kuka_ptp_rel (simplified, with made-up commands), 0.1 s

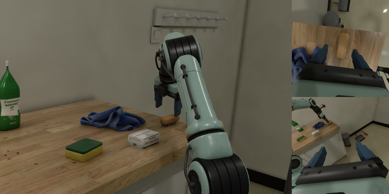R joints -10 -24 -3 136 61 45 79, 244 -45 184, 39 85 -36, 89 -45 -9, 94. L joints 53 16 18 68 -10 56 137, 361 585 70, 34 16 -93, -3 -98 -18, 76. Torso joints 264. Camera -742 -120 409, 79 58 -23, 60 -80 7

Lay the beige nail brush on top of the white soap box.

R: PTP_REL {A1 0.01, A2 -0.06, A3 -0.05, A4 0.03, A5 -0.02, A6 0.06, A7 -0.02}
L: PTP_REL {A1 -0.66, A2 0.92, A3 -0.33, A4 0.26, A5 -0.54, A6 -1.15, A7 0.60}
